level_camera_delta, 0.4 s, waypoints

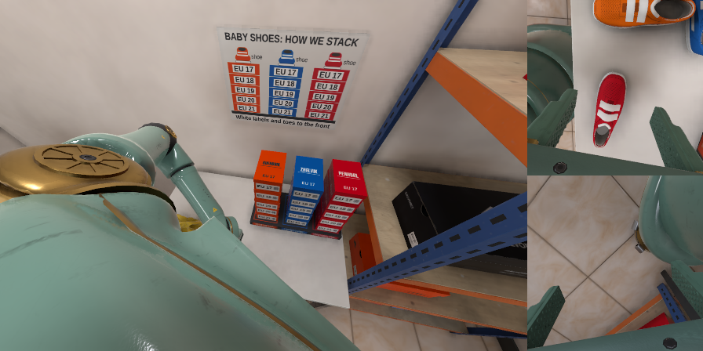R 233 946 -281, 0 100 0, -75 0 66, 110. L -108 669 183, 0 100 -1, 33 1 94, 76. Base. Head 41 50. Camera 1507, 0 77 64, 100 0 0

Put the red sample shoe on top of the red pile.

R500500500 L543570487500501500500
